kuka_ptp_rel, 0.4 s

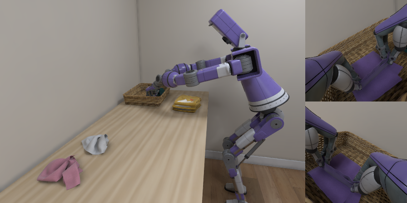R joints 103 21 -83 49 83 -37 12, 728 -80 854, 3 25 -97, 95 29 10, 0, tips 13 38 125, 17 51 125, 6 50 127, -13 47 122. L joints 103 17 -84 54 64 -39 37, 722 26 854, 5 -25 -97, -98 19 -10, 0, tips 15 -39 125, 20 -50 126, 5 -51 125, -12 -47 122. Torso joints 395. Base. Camera 184 1537 1333, 32 -90 -30, -95 -32 -3

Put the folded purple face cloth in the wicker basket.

R: PTP_REL {A1 -1.02, A2 0.51, A3 0.31, A4 0.53, A5 0.52, A6 -0.46, A7 -0.34}
L: PTP_REL {A1 -0.94, A2 -0.16, A3 0.13, A4 -0.02, A5 0.59, A6 -0.57, A7 -0.19}
